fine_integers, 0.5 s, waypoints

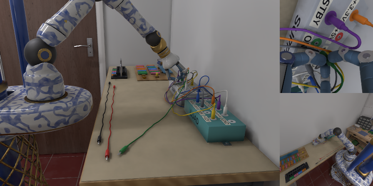R 663 206 939, 61 1 -79, 79 0 61, 7, tips 0 -9 129, 12 5 133, -12 4 133. Base. Camera 361 -862 1215, 8 95 -31, 100 -8 0
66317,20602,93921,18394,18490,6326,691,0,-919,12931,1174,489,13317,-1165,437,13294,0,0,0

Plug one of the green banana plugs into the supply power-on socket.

67072,17532,93721,18393,18484,6325,0,0,-845,12905,463,293,12902,-469,318,12886,2,-2,1
